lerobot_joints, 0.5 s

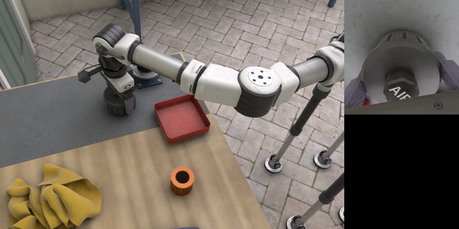R joints -27 95 91 65 84 91 -67, 879 -60 830, -1 -1 -100, 48 -87 0, 91. Torso joints 530. Camera 835 559 1575, -11 -59 -80, -99 15 3
{"j1.pos": -27.3, "j2.pos": 95.1, "j3.pos": 90.9, "j4.pos": 65.0, "j5.pos": 84.4, "j6.pos": 91.5, "j7.pos": -66.7, "grip.pos": 83, "t1.pos": 530.3}

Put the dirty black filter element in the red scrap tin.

{"j1.pos": -27.5, "j2.pos": 95.3, "j3.pos": 90.8, "j4.pos": 65.4, "j5.pos": 84.5, "j6.pos": 91.4, "j7.pos": -66.6, "grip.pos": 96, "t1.pos": 530.4}
